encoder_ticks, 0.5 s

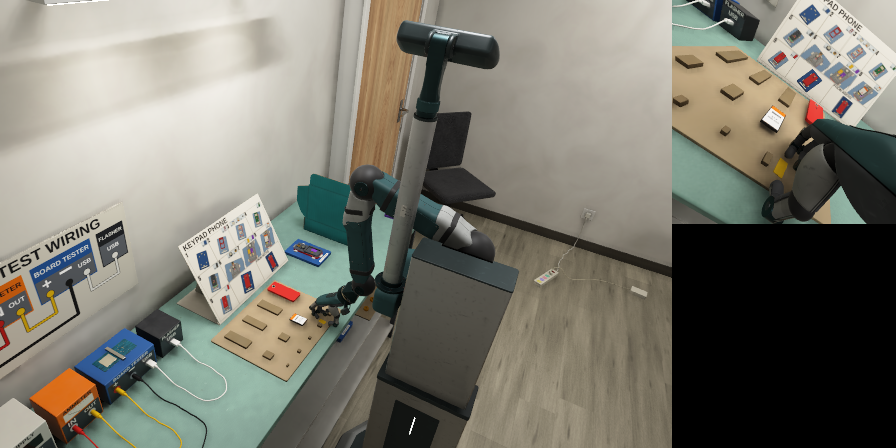R joints -93 64 128 -48 11, 20 397 5, -11 -1 -99, 10 99 -2, 23, tips 16 21 108, 17 73 110, 6 43 71. Torso joints 790. Base. Camera -1012 -59 1150, 77 34 -55, 45 -89 9
994,2779,3502,1499,2169,23,16,21,108,17,73,110,6,43,71,790,0,0,2048

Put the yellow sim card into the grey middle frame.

994,2774,3505,1501,2169,35,15,12,111,15,81,112,6,43,74,790,0,0,2048
